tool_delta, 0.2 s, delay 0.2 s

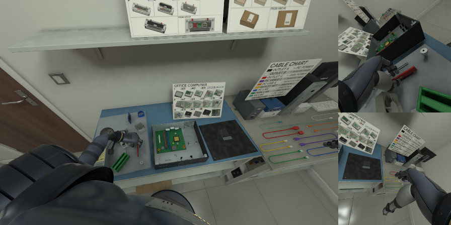R 513 354 107, 0 100 0, 37 0 93, 96, tips 15 -12 123, 21 106 124, 4 106 125, -13 107 122, -28 104 102. L -223 743 330, 10 99 2, -97 10 -21, 15, tips 15 -32 124, 24 -62 125, 6 -61 126, -10 -40 66, -21 -39 59. Base. Camera 788, 0 76 65, 100 0 0

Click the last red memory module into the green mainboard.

R500500500 L500501509500500500500t500500500i500500500m500500500r500499499l501500500 B500500500
